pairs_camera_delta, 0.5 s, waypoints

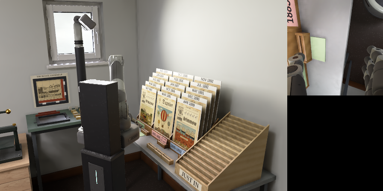R -106 299 2102, 33 87 36, -83 45 -33, 152, tips 0 -93 176, 30 91 178, 0 91 178, -30 90 178. Base. Camera 820, -3 -97 -23

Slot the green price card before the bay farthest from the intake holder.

position x=+0 y=+38 z=+9 rotation rx=+0.5 ry=+0.0 rz=+0.2 thumb thumb_x=+0 thumb_y=+0 thumb_z=+0 index index_x=+0 index_y=+0 index_z=+0 middle middle_x=+0 middle_y=-1 middle_z=+0 ring ring_x=+0 ring_y=+1 ring_z=+0
